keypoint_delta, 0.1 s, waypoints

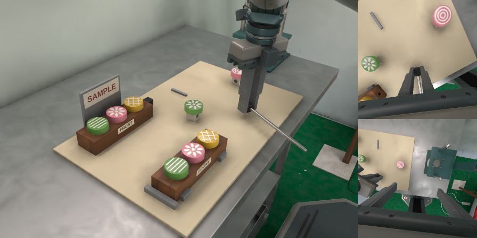R 298 220 875, 0 100 0, 59 0 81, 128. L 185 426 668, 0 100 0, 86 0 50, 19. Base. Camera 464, 3 58 82, 100 -4 0

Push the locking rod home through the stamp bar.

R500500500500500500500500500 L505500506494500491506500511 B500500500
